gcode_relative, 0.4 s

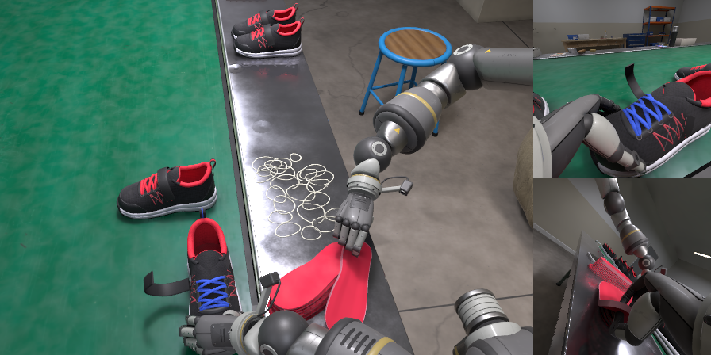R 536 -164 35, 24 46 -85, 38 77 52, 1, tips 14 25 90, 16 41 90, 5 37 60, -8 34 53, -18 33 48. L 800 -75 25, 0 -62 -78, -100 0 0, 75, tips 13 5 105, 18 -83 106, 4 -84 106, -10 -87 103, -23 -81 89. Camera 773 378 788, -10 -71 -70, -99 14 0

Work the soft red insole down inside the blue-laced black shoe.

T1 G91 G1 X0.6 Y0.6 Z3.7 A0.0 B0.0 C0.0 S0.2
T1 M100 (thumb) 0.1 3.8 -0.4
T1 M100 (index) 0.1 -1.3 -0.2
T1 M100 (middle) 0.1 0.1 -3.2
T1 M100 (ring) 0.1 0.0 -2.5
T1 M100 (little) -0.5 0.3 -2.0
T2 G91 G1 X0.0 Y0.0 Z0.0 A0.0 B0.0 C0.0 S60.7
